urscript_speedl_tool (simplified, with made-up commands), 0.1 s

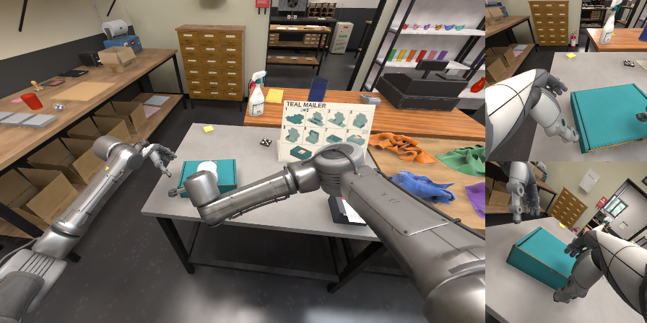R -132 546 473, -2 96 27, -5 -28 96, 88, tips 10 -1 134, 25 103 136, 6 104 136, -11 104 132. L -291 536 562, 54 84 4, 19 -7 -98, 92, tips 10 3 134, 24 -105 136, 6 -105 135, -11 -106 132. Base. Head 3 42. Camera 664, 0 68 74, 100 0 0

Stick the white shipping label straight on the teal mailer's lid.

right: speedl(in_tool([-0.251, -0.081, -0.064, -0.22, 0.07, 0.04]), a=5)
right: rq_move(83)
right: set_thumb([0.008, 0.029, -0.001])
right: set_index([0.000, -0.036, 0.000])
right: set_middle([0.000, -0.039, 0.000])
right: set_ring([0.000, -0.031, 0.000])
left: speedl(in_tool([0.004, 0.001, 0.001, 0.00, 0.00, 0.00]), a=5)
left: rq_move(27)
left: set_thumb([0.000, 0.000, 0.000])
left: set_index([0.000, 0.000, 0.000])
left: set_middle([0.000, 0.000, 0.000])
left: set_ring([0.000, 0.000, 0.000])
set_base([0.000, 0.000, 0.00])
set_head([0.00, 0.00])
